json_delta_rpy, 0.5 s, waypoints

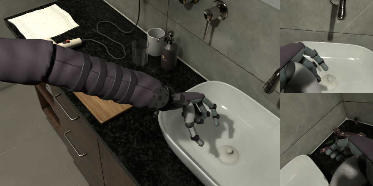R 596 -257 260, 56 63 -53, 60 -75 -27, 114, tips 15 -24 137, 21 109 141, 4 109 141, -13 110 136, -28 111 118. L 637 13 193, 18 -64 -75, -97 -26 -1, 43, tips 15 -1 140, 15 -83 141, 7 -35 80, -9 -32 70, -22 -32 62. Camera 165 -302 894, 42 55 -72, 80 -60 0

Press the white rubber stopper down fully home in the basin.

{"right": {"position": {"x": 0.1, "y": 0.0, "z": 0.0}, "rotation": {"roll": 0.0, "pitch": 0.0, "yaw": -0.1}}, "left": {"position": {"x": -24.0, "y": 7.4, "z": 25.8}, "rotation": {"roll": 0.1, "pitch": 0.4, "yaw": -0.2}, "thumb": {"thumb_x": 0.1, "thumb_y": 0.2, "thumb_z": -0.1}, "index": {"index_x": -0.3, "index_y": -0.4, "index_z": 0.2}, "middle": {"middle_x": 0.0, "middle_y": 0.0, "middle_z": 0.1}, "ring": {"ring_x": 0.0, "ring_y": 0.0, "ring_z": 0.1}, "little": {"little_x": 0.0, "little_y": 0.0, "little_z": 0.1}}}
